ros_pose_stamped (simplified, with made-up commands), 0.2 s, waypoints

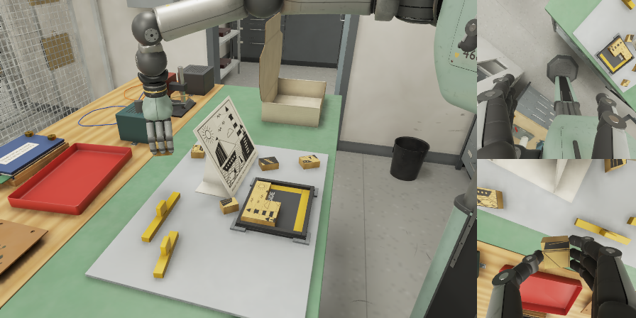R 606 -532 154, 0 0 -100, 21 98 0, 39, tips 0 -29 145, 23 28 146, 0 27 147, -23 27 147. L 311 125 523, 0 0 -100, 0 -100 0, 126, tips 0 76 145, 23 -74 147, 0 -74 147, -23 -74 147. Base. Camera 728 335 611, -32 -79 -52, -92 38 -1
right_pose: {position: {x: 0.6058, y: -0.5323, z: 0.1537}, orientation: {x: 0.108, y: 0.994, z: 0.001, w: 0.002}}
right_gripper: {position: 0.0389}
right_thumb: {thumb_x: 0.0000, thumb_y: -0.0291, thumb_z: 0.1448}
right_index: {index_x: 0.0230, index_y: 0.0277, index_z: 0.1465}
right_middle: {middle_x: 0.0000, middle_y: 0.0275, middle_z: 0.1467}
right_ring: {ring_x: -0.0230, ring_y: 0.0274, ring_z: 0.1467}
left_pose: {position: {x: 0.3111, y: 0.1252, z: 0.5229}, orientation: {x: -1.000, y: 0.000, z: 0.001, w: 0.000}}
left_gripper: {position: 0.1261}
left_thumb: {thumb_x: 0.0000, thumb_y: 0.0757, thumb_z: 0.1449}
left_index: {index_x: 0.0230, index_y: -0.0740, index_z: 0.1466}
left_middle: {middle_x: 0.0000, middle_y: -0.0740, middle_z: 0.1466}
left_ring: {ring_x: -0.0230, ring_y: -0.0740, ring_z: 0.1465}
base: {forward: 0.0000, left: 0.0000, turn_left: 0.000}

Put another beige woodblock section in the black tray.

right_pose: {position: {x: 0.6029, y: -0.4879, z: 0.1603}, orientation: {x: 0.043, y: 0.999, z: 0.002, w: 0.001}}
right_gripper: {position: 0.0237}
right_thumb: {thumb_x: 0.0000, thumb_y: -0.0171, thumb_z: 0.1418}
right_index: {index_x: 0.0230, index_y: 0.0208, index_z: 0.1452}
right_middle: {middle_x: 0.0000, middle_y: 0.0204, middle_z: 0.1456}
right_ring: {ring_x: -0.0230, ring_y: 0.0205, ring_z: 0.1454}
left_pose: {position: {x: 0.3115, y: 0.1255, z: 0.5228}, orientation: {x: -1.000, y: -0.001, z: 0.001, w: 0.000}}
base: {forward: 0.0001, left: 0.0000, turn_left: 0.000}
